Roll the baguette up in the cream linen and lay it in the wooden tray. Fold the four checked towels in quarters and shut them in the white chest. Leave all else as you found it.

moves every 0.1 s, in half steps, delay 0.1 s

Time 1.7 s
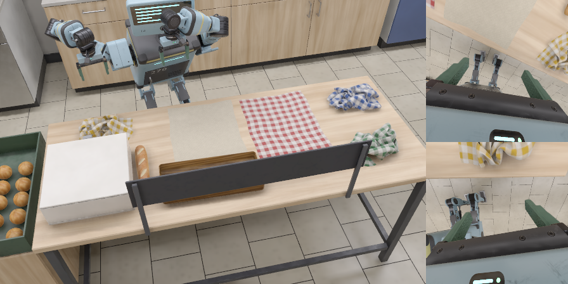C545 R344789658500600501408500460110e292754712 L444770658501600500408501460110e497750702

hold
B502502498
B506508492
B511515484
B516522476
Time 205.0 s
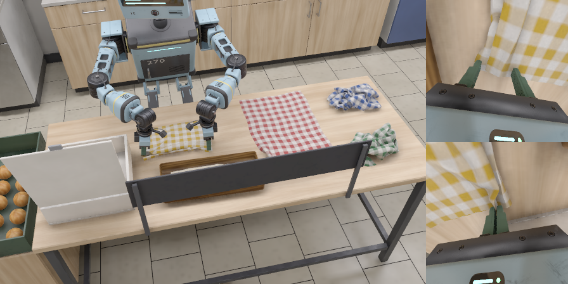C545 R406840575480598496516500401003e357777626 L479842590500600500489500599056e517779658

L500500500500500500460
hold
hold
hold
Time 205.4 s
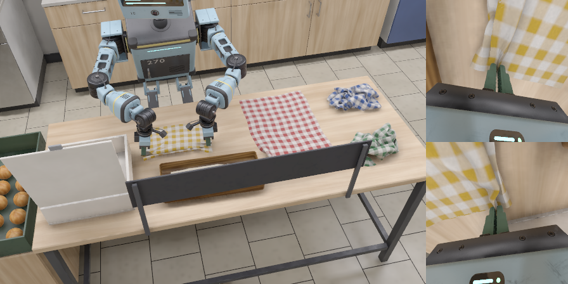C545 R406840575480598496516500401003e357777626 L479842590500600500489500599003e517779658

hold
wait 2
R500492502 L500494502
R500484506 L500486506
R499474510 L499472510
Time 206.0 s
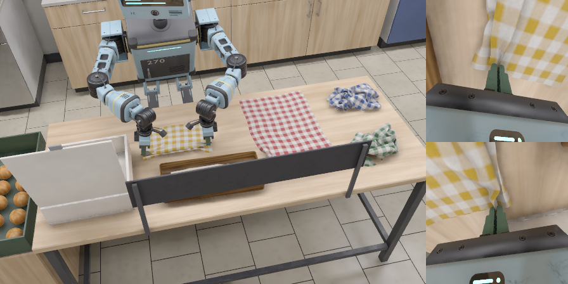C545 R406838576480598496516500401003e357777626 L479841590500600500489500599003e517779658

R497470514 L499464514e514474505
R497466516 L499460516
R499466516 L499460514
R499472512 L497468512
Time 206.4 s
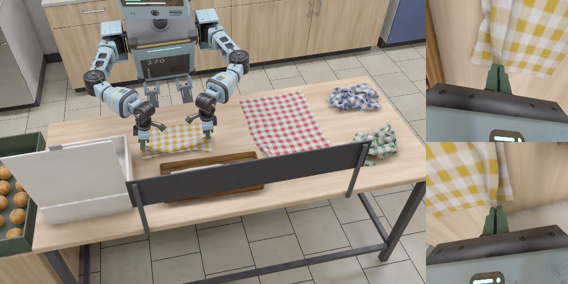C545 R406832579480598496516499401003e354774627 L479833593500600500489500599003e520774659

R500482508 L498480508
R500490504502500500500 L500490504
hold
hold
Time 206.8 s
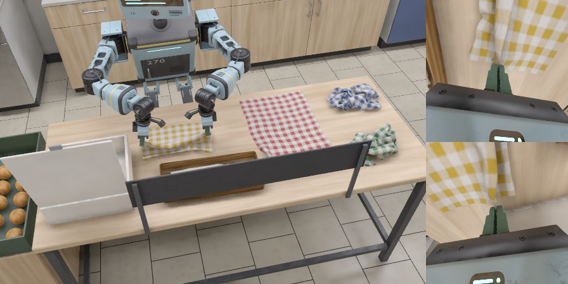C545 R405828580480598497516500401003e353772627 L479829594500600500489500599003e522772660

hold
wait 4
R500494506500500496500 L500494504500498500500
R499488512501498490500 L497486510500496500500
R499478518503498488500 L497474518500496500500
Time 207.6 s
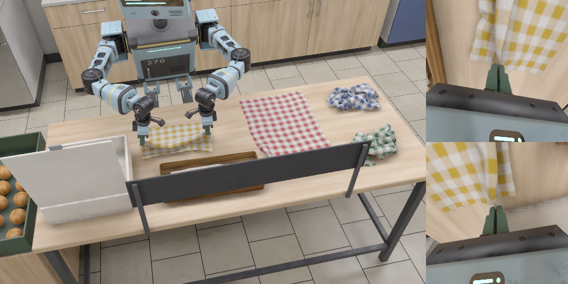C545 R406827581482598497516500401003e352772627 L479829595500600500488500599003e522772660

R497470526503498490500e470482504 L497468526500496500500
R496464532503498490500 L496462532500496500500
R494460538503498488500 L496458536502496500500
R492460540503498488500 L494456540502494500500
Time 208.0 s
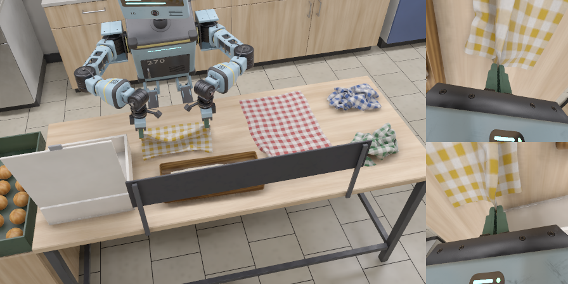C545 R405821586490599498518500402003e345769628 L478821601500600499485501599003e526769662

R492464542505498490500 L494460542500494500500e523476517
R494468544505498490500 L494466544500496500500e521474517
R496474544503498490500 L494476544502496500500
R494482546 L494482546
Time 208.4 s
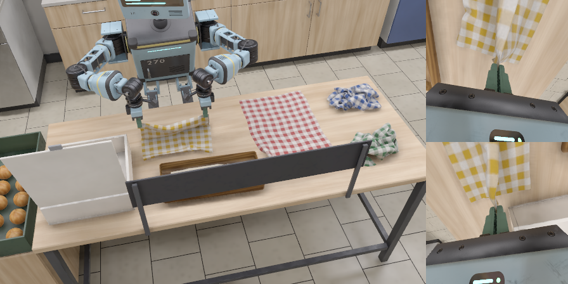C545 R403813596498600499519500402003e336767630 L477813610500600499482501598003e531764666

R491490550502500498500 L491488550
R491490556 L491488556
R491492562 L491490560
R491492560e475494511 L491492560
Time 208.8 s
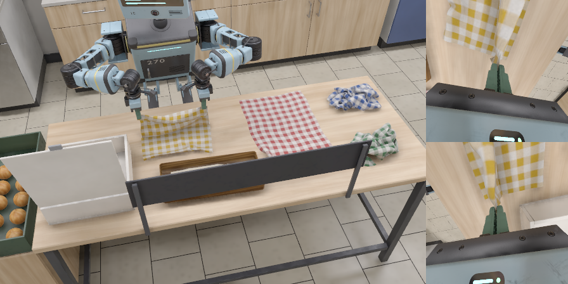C545 R401810607500600500519500402003e329767633 L475810621500600500481500598003e535762670

R491492554e479490511 L491494554e517488519
R494496542 L494496542e511490513
R497496526 L497496526
R499500512 L499500512
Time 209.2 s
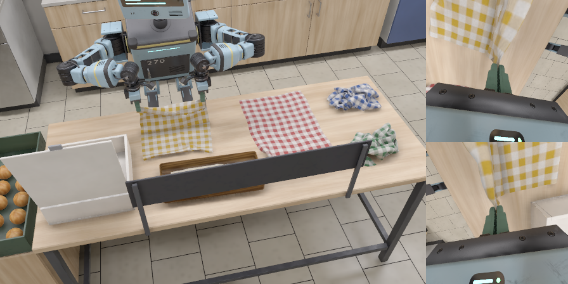C545 R400809617500600500519500402003e324765635 L474809632500600500481500598003e539760673

hold
hold
hold
hold
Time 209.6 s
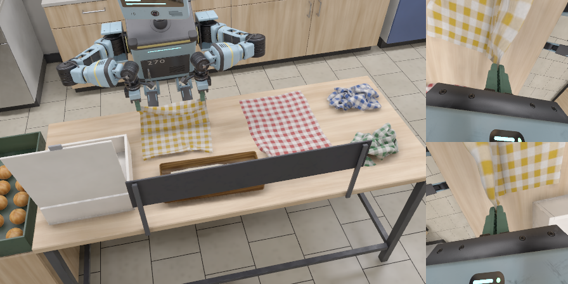C545 R400809618500600500519500402003e324765635 L474809633500600500481500598003e540761674

B497500500
B486499500
B471498500
R497496510 B458497499
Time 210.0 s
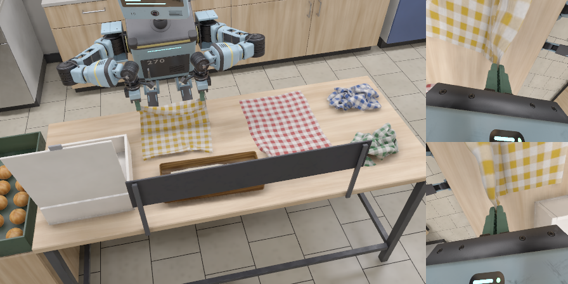C545 R400809619500600500519500402003e324765637 L473809634500600501481499598003e539761676

B451497499
L498498506 B454498499
B465498500
B481499500
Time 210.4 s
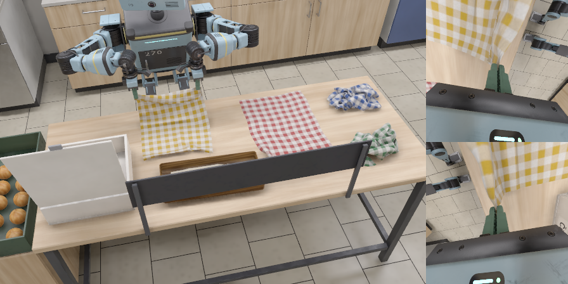C545 R394808640500600499519499402003e318765656 L468808654500600500481500598003e534761694

hold
hold
hold
hold
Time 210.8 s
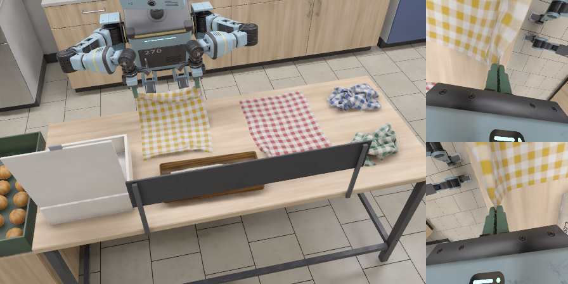C545 R393809644500600500519500402003e317765661 L467809658500600500481500598003e533761699

hold
hold
hold
hold
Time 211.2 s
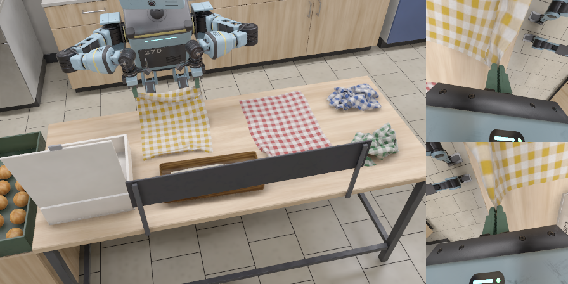C545 R393809644500600500519500402003e317765661 L467809658500600500481500598003e533761699

hold
hold
R500506506498500500500 L502506506498500500500
R501514512496500500500 L501514512496500500500
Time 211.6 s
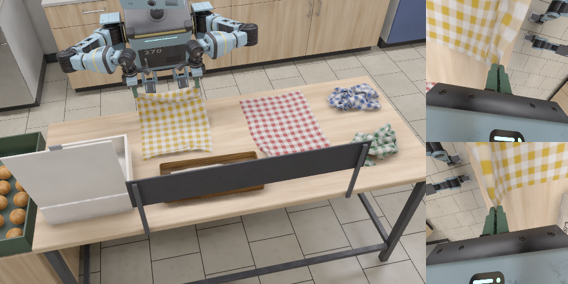C545 R393809644500600500519500402003e317765661 L467809658500600500481500598003e533761699

R501524522494500500500 L503524520494500500500
R500532530494500500500 L505532526494498498500
R502538534496500498500 L504538532494498498500
R502542536496500498500 L502542534494500500500
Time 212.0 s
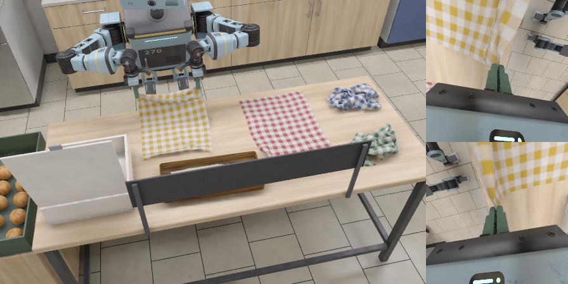C545 R393815649501600495519495402003e316767661 L467815663501600496481504598003e536763701

R500542536496500500500 L502542532494500500500
R498542532494498500500 L502540530494500498500
R499540526492498498500 L499540524492500498500
R497542524490500497500 L497540520490500497500e510512507
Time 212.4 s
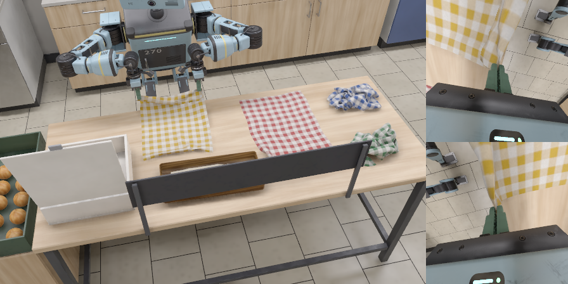C545 R393824656502600491520491402003e314772662 L468824670502600491481509598003e539767704

R497544524490500499500 L499544518490500499500
R497544522490500499500e496518502 L499544518490500497500
R499542520488500497500e498516502 L499542516488500497500
R497538516488500497500 L497538514488500497500
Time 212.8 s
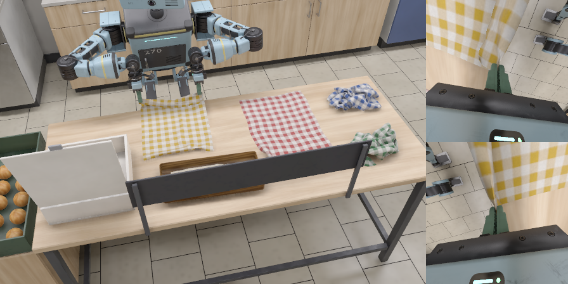C545 R393833661503598483519483403003e313776662 L468833674503598483481517597003e540771705

R497530512488500497500 L499528510488500497500
R500518506490500497500 L500516504488500497500
R500508504494500500500 L500510502
R500502500
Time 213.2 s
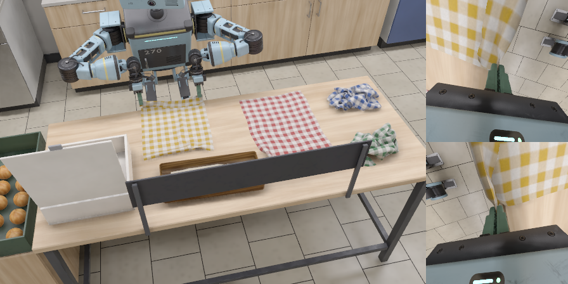C545 R392839664505597475519475405003e313780663 L467839676505597475482526595003e541775705

hold
hold
hold
R500504506504500500500 L498504506504500502500
R497508512508500500500 L497508514508500502500
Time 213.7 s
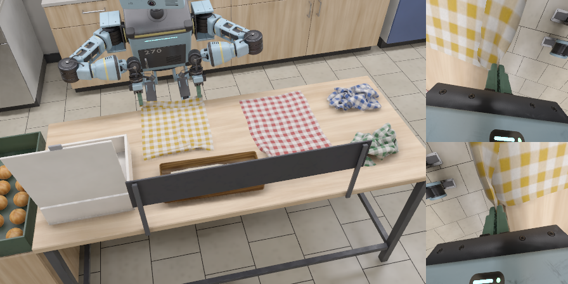C545 R392839664505597475519475405003e313780662 L467839676505597475482525595003e540775705

R497514516510500503500 L497512522510500503500
R495516518510500503500 L494516528510500503500
R495516520510500503500 L494516528512500503500
R497514518510500503515 L495514526512500501516
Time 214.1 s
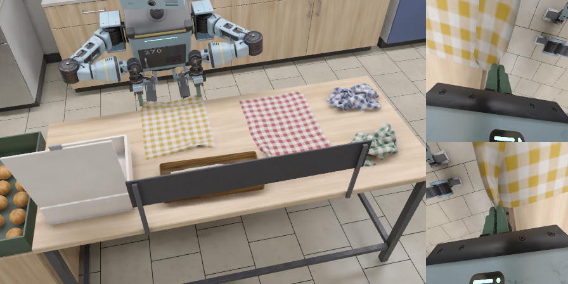C545 R392842667503598482519482403003e313782663 L466842681503598482481518597003e541777705

R497508514 L495508518
R497504512502500500531 L497504512502500500527
R497502510 L500502508
R498500506502500500500 L500500506
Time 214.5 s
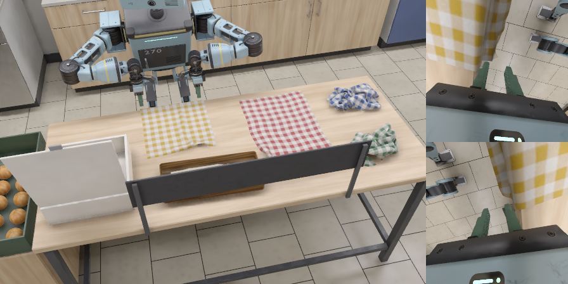C545 R391844670503599486519486403032e313783663 L466843684503599486481514597033e540779705

R498488504 L500490506502500500500
R498474504504500500500 L500474504504500500500
R496458504 L502456504504500502500e508468506
R496446502504500500500 L504446504504500502500
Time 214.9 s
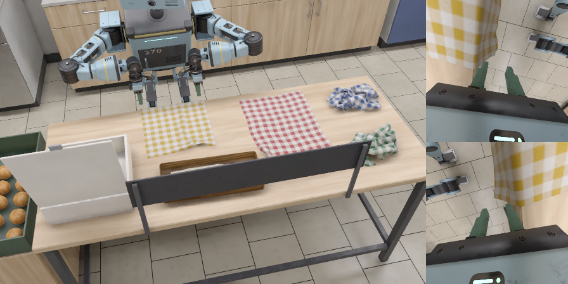C545 R390840671502599488519488403037e313782663 L466840685502599488481512597037e541777705

R496444502506500500500e496462502 L504444504504500500500
R496448498506500502503 L504448500504500500503
R501460484504500502500 L507460486506500500500
R508468468506500500500 L510470468506500500500
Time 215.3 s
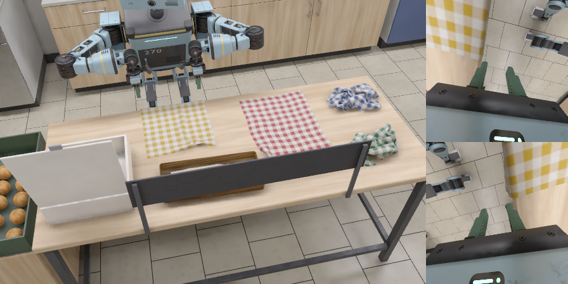C545 R389828671501600492519491402040e312775663 L466828686501600491481509598040e542770707

R511472443506500500500 L513474445506500502500
R514474423506500500504 L516474425506500502504
R517478415 L519478417506500500500
R516482419504500500500e527486487 L518482421506500500500e483488485
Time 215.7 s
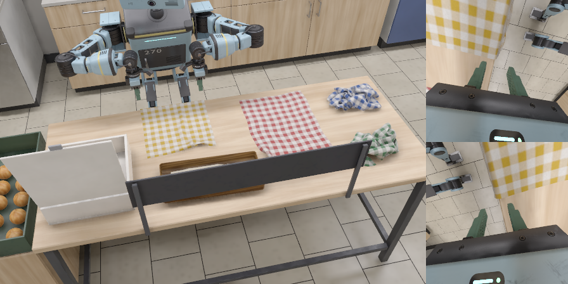C545 R392822658501600496519496402044e313772662 L470822673500600496481504598044e541768706

R514486435504500502500 L513486439504500502500
R508490456504500502500 L510490458504500502500
R503496478502500500500 L505496478
R500498492500500500503 L500498492500500500503
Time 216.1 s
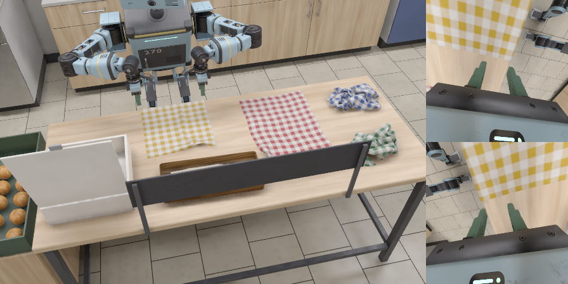C545 R395820645500600500519500402044e318770660 L472820661499600500481499598044e539766703

R500500500 L500500500
hold
hold
hold
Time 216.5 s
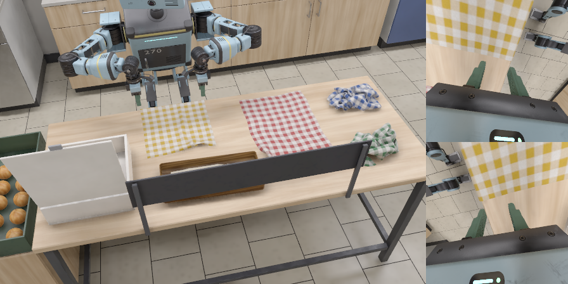C545 R395820645500600500519500402047e318770660 L472820660499600500481500598047e538766703

hold
hold
hold
hold
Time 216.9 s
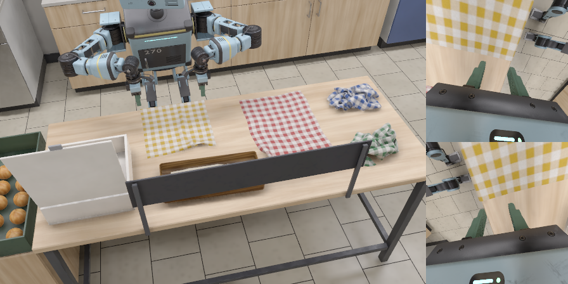C545 R395820645500600500519500402047e318770660 L472820660499600500481500598047e538766703

R505508490 L501506490
R507516480 L503514480
R512526465 L504526466500498498500
R519534453 L506536454
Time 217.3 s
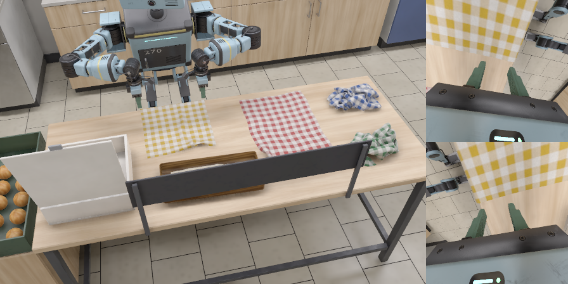C545 R396822642500600500519500402047e319771659 L473822657500600500481500598047e538767702

R521542445500498500500 L507544446
R523546439 L507548440
R521548441 L505548444
R519546449 L505546450e479518481
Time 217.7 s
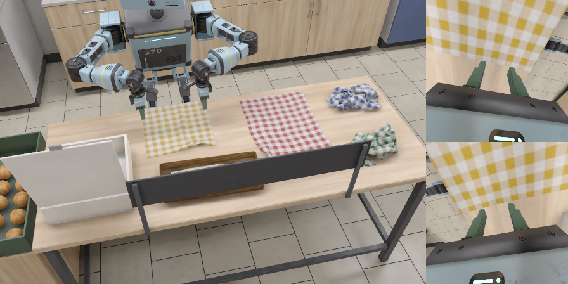C545 R401831630499600500520501402047e326776657 L474831646500600500480500598047e533772698

R514540461e524512493 L506538462498498500500e483512485
R509532474 L503532474
R507524486498498498500 L503526488
R502522496 L500522496
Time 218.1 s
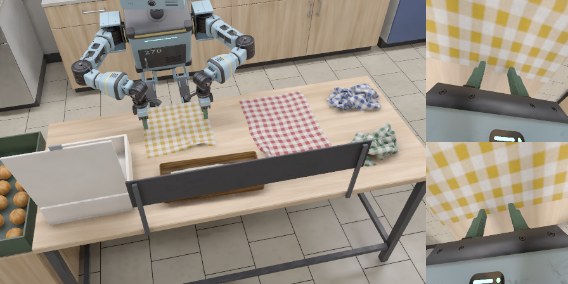C545 R403839623500600500521501402047e332779655 L475840638500600500479500598047e529776694

R500516500 L500516500
R500514500 L500514502
R500512500 L500512500
R500508500 L500508500
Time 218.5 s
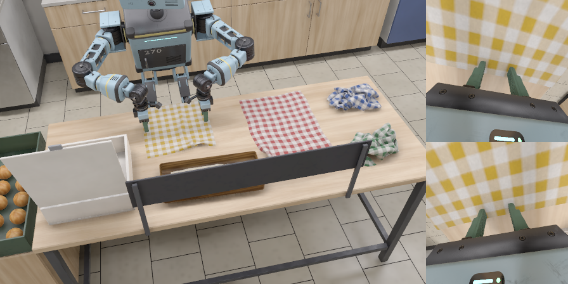C545 R403843623500600500521500402047e332781655 L475843638500600500479500598047e529778694

R500504500
hold
hold
R500504500
R500506500
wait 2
R498506500500500500490 L500504500502500500490
R498506500500500500490 L502504500502500500490
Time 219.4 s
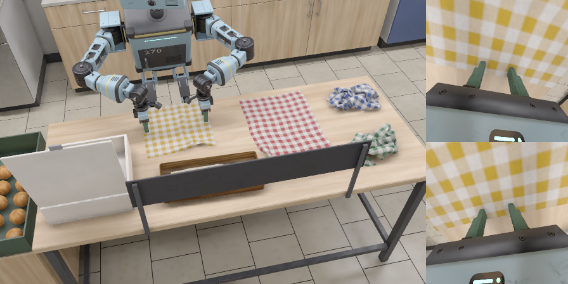C545 R403843623500600500521500402047e332782655 L475843638500600499479501598047e529778694

R498506500500500500490 L502506500500500500490
R496506500500500500490 L502506500500500500490
R496506498500500500490 L504504500502500500490
R496506498500500502490 L504504500502500500490
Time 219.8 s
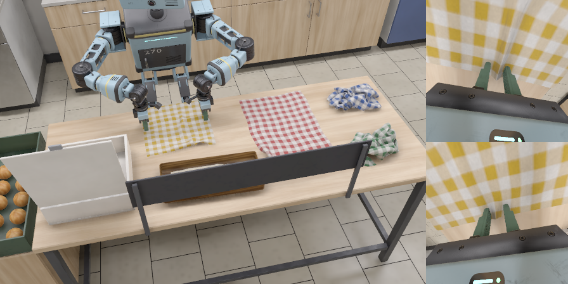C545 R403843623500600500521500402021e332782655 L475843638500600500479500598027e529778694

R496506498500502502492 L504506500500500500490
R496506498500502500491 L502506502500500500491
R496506498500500500494 L504504502500500500492
L504504500502500500495
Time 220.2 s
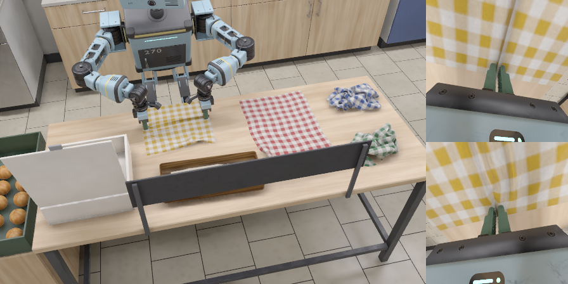C545 R403843623500600500521500402004e332782655 L476843638500600500480500598007e529778694

R496506498500500500495
hold
hold
R498506500500500502500
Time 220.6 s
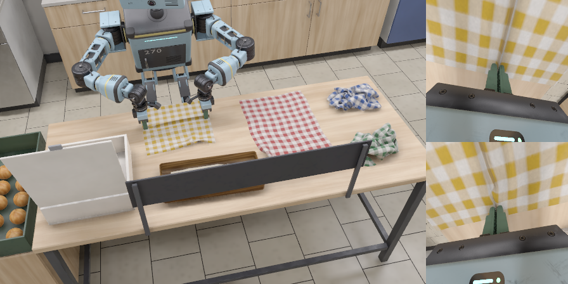C545 R403843623501600500521500402003e331782655 L476843638500600500480500598003e530778694

hold
hold
hold
hold
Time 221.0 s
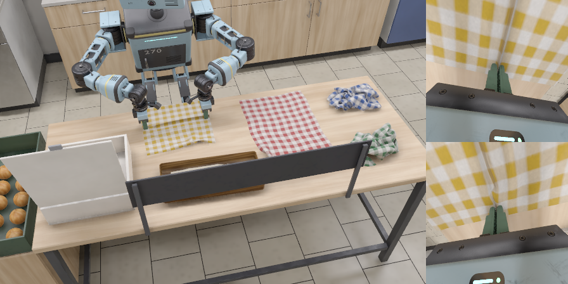C545 R403843623500600500521500402003e331782655 L476843638500600500480500598003e530778694

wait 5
R498498500 L500496500
R498486502 L500486502
R498468502 L500470504
R498454506 L500456506
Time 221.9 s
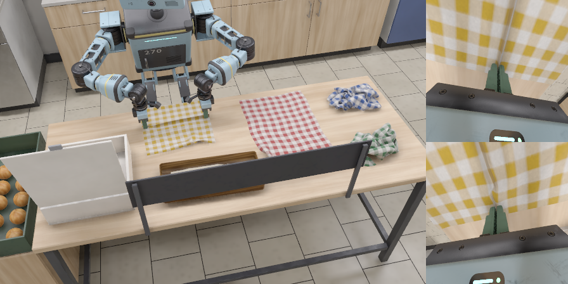C545 R402841623500600500521500402003e331781655 L476841639500600500480500598003e530778694

R498446508 L500446506e508470506
R498442508e494466500 L500440506e502466504
R498440508 L500440506500500500500e504470504
R500440508 L500442506e502470504
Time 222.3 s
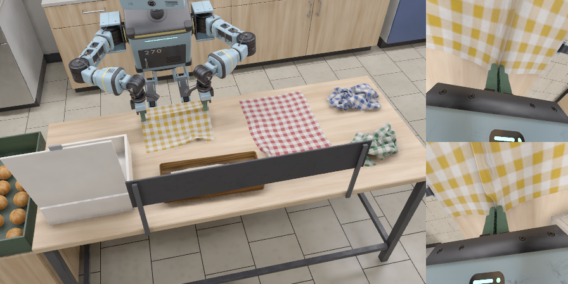C545 R402831624500600500521500402003e330776655 L476831640500600500479500598003e531772695

R499442512500500500500 L498444508498500500500
R499438512496500500500 L497438510
R495438514 L497438512498500500500
R497432514496502500500 L497432514496500498500
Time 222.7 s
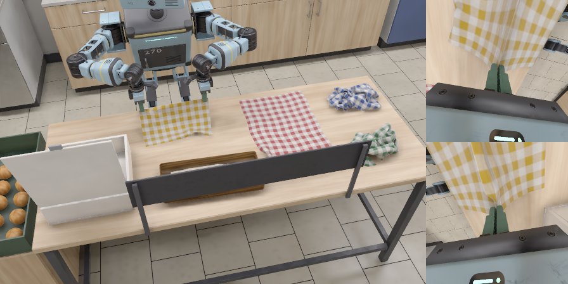C545 R402816627500600498521498402003e329769656 L475816642500600499479501598003e532766697

R497430518496502498500 L497428516496502498500
R495430520 L497430518496502500500e501464510
R497430520498500500500e496460508 L497432518e499462510
R497434522496500500500 L497436522498500500500e501466512
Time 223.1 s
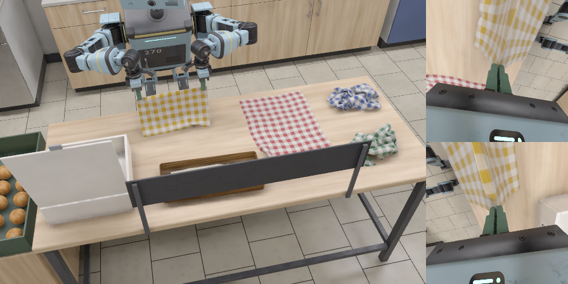C545 R401801630501600496520496402003e327763657 L475801645501600495480505598003e532759699

R497440524496500500500 L495442522496502500500
R495450526496502500500 L495450524496502498500
R494462528 L495460524496500498500
R494474528496500500500e487474511 L495472526
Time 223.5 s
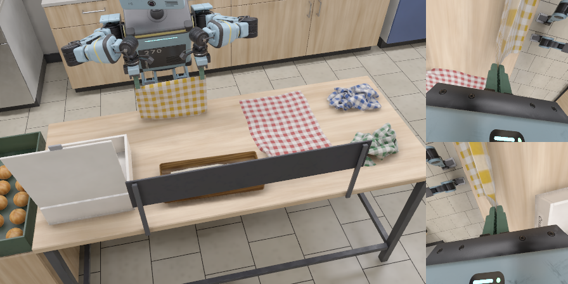C545 R400788636501600493519492402003e327756659 L474788650501600493481508598003e533752701

R492484534e479468517 L494484534498500500500
R492490542498500498500e477476517 L492490542
R491494552498500500500 L489494549496500500500
R489494557498500500500 L489494557
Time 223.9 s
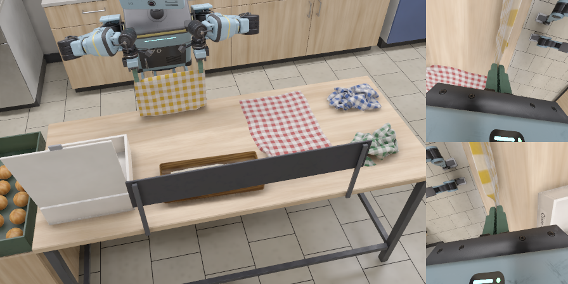C545 R398785642502600491519490402003e323750662 L473785657502600491480509598003e535750704

R489494561498500500500 L489494561498500500500
R487496563 L487496561498500498500e511486519
R487496557498500500500 L489496557e509484519
R489498549 L489498549498502500500
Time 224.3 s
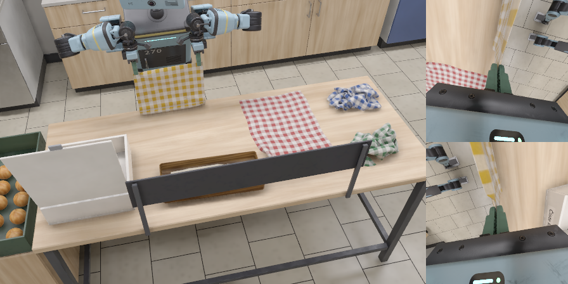C545 R395784657502599488519488403003e319748664 L470784671503599488481512597003e538748708

R494500538498500500500 L492498536
R497498524 L497500524498500500500
R497498510 L499500512
hold
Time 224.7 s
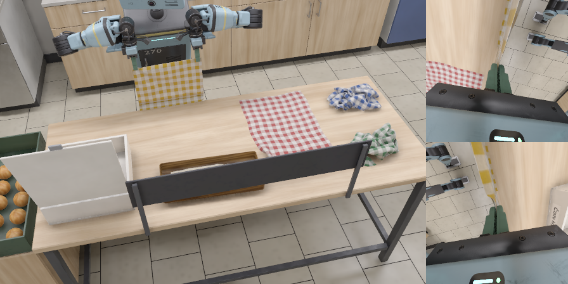C545 R394783664502599487519486403003e317747666 L468783678502599487481514597003e539746711

hold
hold
R500500500498500500500
hold
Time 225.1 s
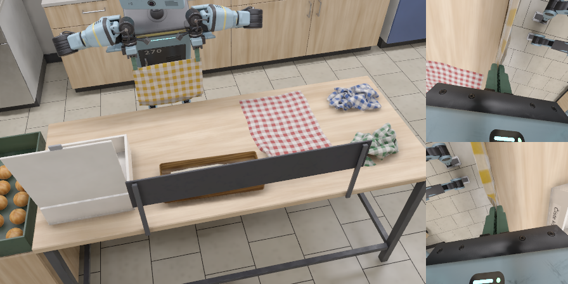C545 R394783664502599487519487403003e317747666 L468783679502599486481514597003e539746711

hold
hold
hold
hold
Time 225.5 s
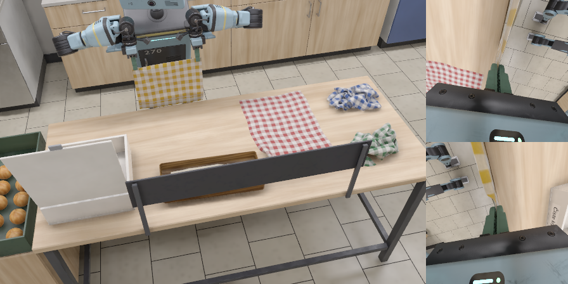C545 R394783664503599486519486403003e317747666 L468783679502599486481514597003e539746711

hold
hold
hold
hold
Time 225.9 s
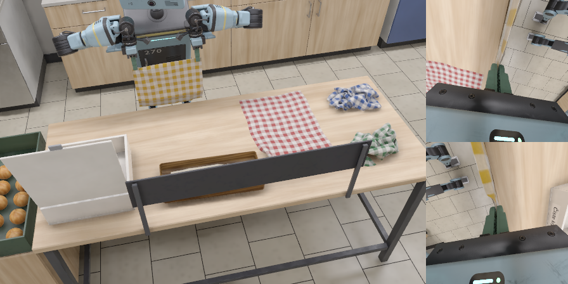C545 R394783664503599486519486403003e317747666 L468783679502599486481514597003e539746711

hold
hold
hold
hold
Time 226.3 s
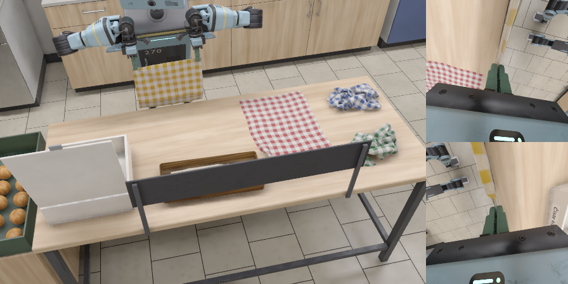C545 R394783664503599486519486403003e317747666 L468783679502599486481514597003e539746711

hold
hold
R503488486498500500500 L503488486498500500500
R506476470494500500500 L506474470494500498500
